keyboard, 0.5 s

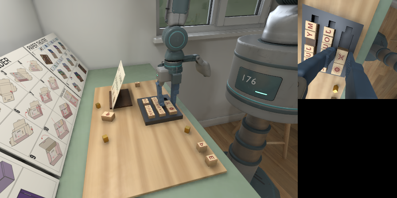R 81 340 549, 0 100 0, 97 0 24, 34. Base. Camera 381, -2 51 86, 100 4 0

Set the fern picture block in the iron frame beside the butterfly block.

> a5 r18 s2
